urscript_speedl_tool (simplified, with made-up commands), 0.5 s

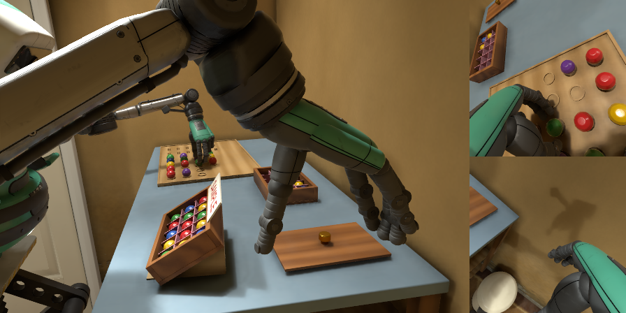R 77 161 285, 0 100 0, 97 0 23, 96, tips 15 -12 123, 21 106 124, 4 106 125, -13 107 122, -28 104 102. L -152 335 1177, -9 98 20, -48 -22 85, 38, tips 15 -20 125, 24 -74 125, 6 -74 126, -10 -40 66, -22 -39 59. Base. Camera 377, -1 28 96, 100 5 0

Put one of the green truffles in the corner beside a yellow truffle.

right: speedl(in_tool([0.000, 0.000, 0.000, 0.00, 0.00, 0.00]), a=5)
right: rq_move(0)
right: set_thumb([0.000, 0.000, 0.000])
right: set_index([0.000, 0.000, 0.000])
right: set_middle([0.000, 0.000, 0.000])
right: set_ring([0.000, 0.000, 0.000])
right: set_little([0.000, 0.000, 0.000])
left: speedl(in_tool([0.000, -0.003, 0.013, 0.00, 0.00, 0.00]), a=5)
left: rq_move(183)
left: set_thumb([0.000, -0.012, 0.000])
left: set_index([0.000, 0.016, 0.000])
left: set_middle([0.000, 0.016, 0.001])
left: set_ring([0.000, 0.000, 0.000])
left: set_little([0.000, 0.000, 0.000])
set_base([0.000, 0.000, 0.000])
